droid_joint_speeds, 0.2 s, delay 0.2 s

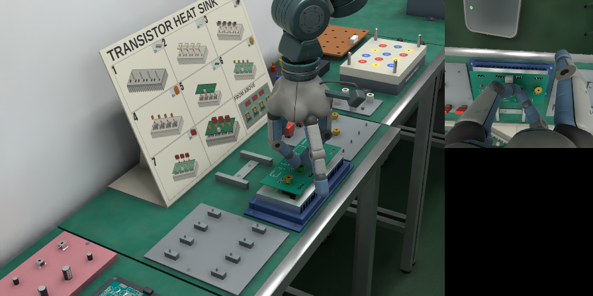R joints 23 -84 18 99 0 63 7, 401 274 83, 0 0 -100, 59 80 0, 0, tips 0 -7 157, 99 0 155, 0 7 157, -104 0 153. Torso joints 489. Camera -91 1048 659, 56 -65 -51, -78 -62 -6

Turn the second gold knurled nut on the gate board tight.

[-0.08, 0.09, -0.03, 0.05, -0.01, 0.00, 2.10, 1.00, 0.000, 0.000, 0.000, 0.000, 0.000, 0.000, 0.000, 0.000, 0.000, 0.000, 0.000, 0.000, 0.001]
